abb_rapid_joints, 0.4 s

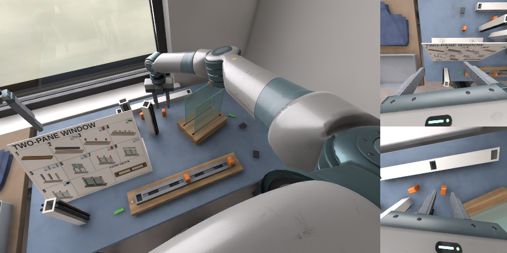R joints 71 20 -97 44 86 -68 52, 761 -245 82, 0 0 -100, -43 -90 0, 45. L joints 82 44 -74 103 86 -101 58, 610 252 374, 0 0 -100, 0 -100 0, 128. Torso joints 874. Base. Head -30 54. Camera 121 -36 809, 51 -30 -81, -50 -87 0
T_ROB_R: MoveAbsJ [71.1,19.8,-96.7,44.2,86.4,-67.9,51.9], vmax, fine, tool0;
T_ROB_R: g_MoveTo 45.0;
T_ROB_L: MoveAbsJ [81.8,43.7,-73.9,102.5,86.3,-101.4,57.7], vmax, fine, tool0;
T_ROB_L: g_MoveTo 128.0;
Set_torso [873.8];
Set_base [0.0,0.0,0.0];
Set_head [-30.1,54.0];

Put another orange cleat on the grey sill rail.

T_ROB_R: MoveAbsJ [70.3,18.9,-96.6,42.3,86.4,-67.3,50.6], vmax, fine, tool0;
Set_base [0.1,0.0,0.0];
